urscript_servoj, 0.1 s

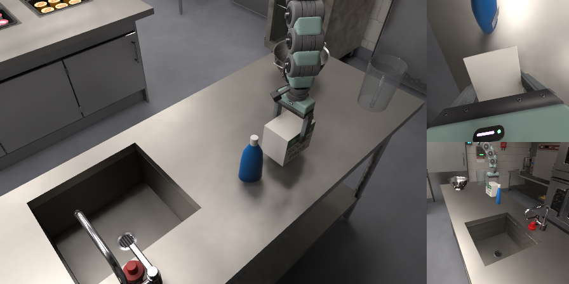R joints 0 34 -33 -11 15 -18 53, 519 393 1045, 0 0 -100, 6 -100 0, 99. Torso joints 525. Base. Camera 1213 885 1822, -43 -55 -72, -79 61 0
servoj([-0.0037, 0.5980, -0.5780, -0.1848, 0.2557, -0.3147, 0.9336])
rq_move(26)
set_torso([0.525])
set_base([0.000, 0.000, 0.0000])

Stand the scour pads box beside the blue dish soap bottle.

servoj([-0.0175, 0.5931, -0.5653, -0.1799, 0.2335, -0.3198, 0.9176])
rq_move(35)
